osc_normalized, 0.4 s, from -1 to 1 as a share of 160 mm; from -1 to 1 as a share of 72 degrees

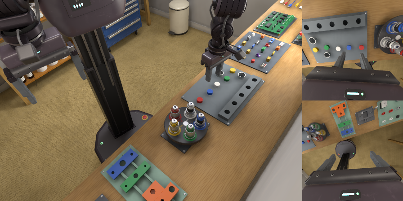R 394 -205 1258, 0 0 -100, 0 -100 0, 110. L 407 311 988, 0 -1 -100, 3 -100 1, 44. Base. Camera 813 -184 1581, -58 29 -76, 55 83 -10

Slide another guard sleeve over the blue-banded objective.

[0.000, 0.005, 0.001, 0.000, 0.000, 0.000, -1.00, -0.266, 0.504, -0.007, 0.000, 0.000, 0.000, 0.19, 0.000, 0.000, 0.000]
